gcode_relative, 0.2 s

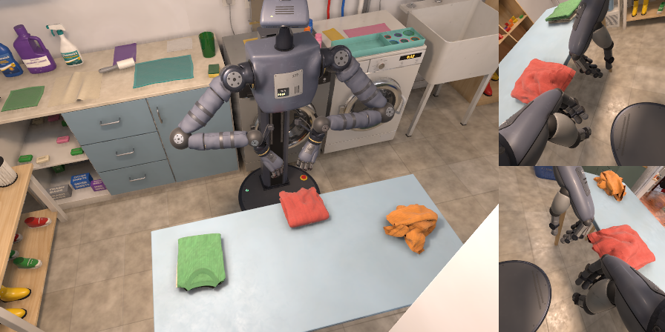R 261 -104 33, -25 0 -97, 72 66 -19, 13, tips 15 33 124, 21 61 125, 4 61 126, -13 62 122, -28 63 109. L 262 30 33, -25 1 -97, -71 68 19, 13, tips 15 -33 125, 21 -61 126, 4 -61 126, -12 -61 122, -28 -64 109. Base. Camera 1254 -384 1237, -65 11 -75, 23 97 -6

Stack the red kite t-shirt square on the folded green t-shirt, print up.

T1 G91 G1 X3.7 Y-1.7 Z-1.7 A2.5 B-4.3 C-1.6 S19.3
T1 M100 (thumb) -0.1 -1.8 0.0
T1 M100 (index) 0.0 1.9 0.0
T1 M100 (middle) 0.0 1.9 0.0
T1 M100 (ring) 0.0 1.9 0.0
T1 M100 (little) 0.0 1.9 0.0
T2 G91 G1 X3.6 Y1.8 Z-1.6 A-3.2 B-4.1 C1.6 S18.6
T2 M100 (thumb) -0.1 1.9 0.0
T2 M100 (index) 0.0 -1.4 -0.1
T2 M100 (middle) 0.0 -2.4 -0.1
T2 M100 (ring) 0.0 -1.5 0.0
T2 M100 (little) 0.0 -1.6 0.0
